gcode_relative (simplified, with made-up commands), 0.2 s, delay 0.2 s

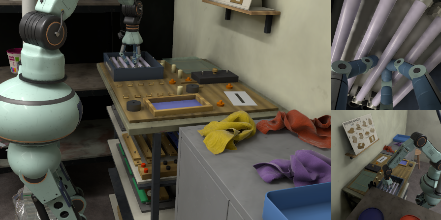R 382 341 48, 0 0 -100, 100 -2 0, 9, tips 0 -22 147, 6 5 146, -6 5 146. Base. Camera -3 -1356 495, 29 88 -37, 95 -30 3

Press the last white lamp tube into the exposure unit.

G91 G1 X3.9 Y-1.3 Z20.3 A-0.1 B0.3 C1.7 S36.2
M100 (thumb) 0.0 -1.1 0.5
M100 (index) 3.5 1.6 0.2
M100 (middle) -3.2 1.6 0.1
